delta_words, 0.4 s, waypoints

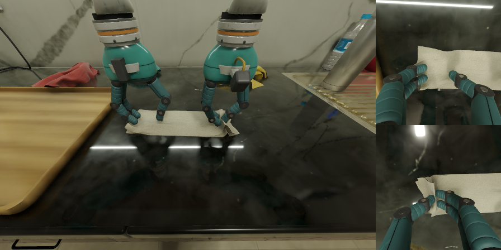R 72 182 230, 0 100 1, -100 0 2, 0, tips 0 -14 146, 12 2 146, -12 3 146. L -97 183 236, 5 100 0, 100 -5 -2, 42, tips 0 29 145, 12 -30 147, -12 -29 147. Base. Head 0 42. Camera 1052, 0 67 74, 100 0 0

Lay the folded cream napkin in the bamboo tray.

R down 1 away 1t500524489i500484492m500484492 L right 2 down 4 tipright 1 close 1t500500500i500502500m500500500 B500501500
